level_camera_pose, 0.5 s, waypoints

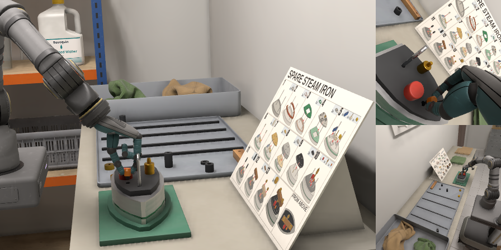R -135 360 1115, 3 99 -11, 99 -1 15, 3, tips 13 29 104, 13 50 105, 5 38 53. Base. Camera 467, -1 24 97, 100 4 0
R466590529503599489599499515003t500500500i500500500m500500500 B500500500

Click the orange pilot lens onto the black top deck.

R466593529503600491599498515000t502512496i501490496
